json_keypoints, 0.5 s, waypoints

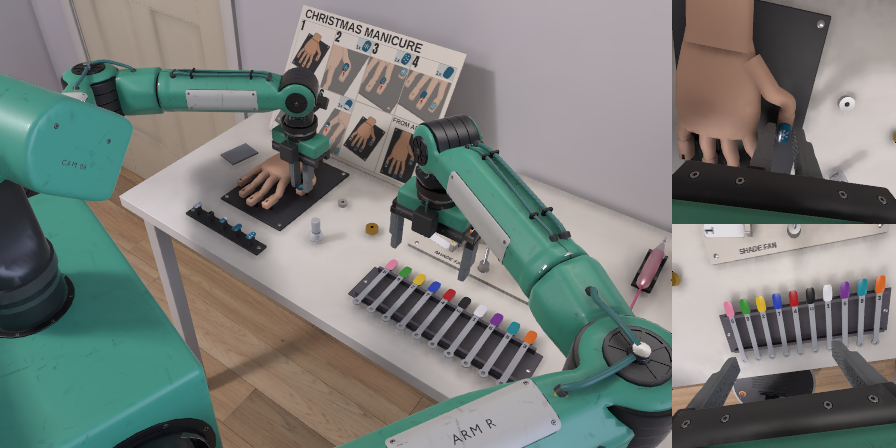R 578 -16 141, 0 1 -100, 28 -96 -1, 110. L 593 358 47, -1 0 -100, 26 -96 0, 21. Base. Camera 63 -448 793, 45 59 -67, 79 -61 0
{"right": {"points": [578.5, -17.1, 261.2, 560.3, 46.3, 141.7, 596.6, -78.5, 140.6]}, "left": {"points": [593.6, 358.3, 167.3, 598.0, 338.6, 47.3, 587.2, 378.1, 47.4]}, "base": [0.0, 0.0, 0.000]}

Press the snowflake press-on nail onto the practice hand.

{"right": {"points": [578.4, -17.0, 261.4, 560.2, 46.4, 142.0, 596.5, -78.5, 140.9]}, "left": {"points": [594.2, 353.0, 180.2, 598.6, 333.3, 60.2, 587.9, 372.8, 60.3]}, "base": [-0.1, 0.0, 0.000]}
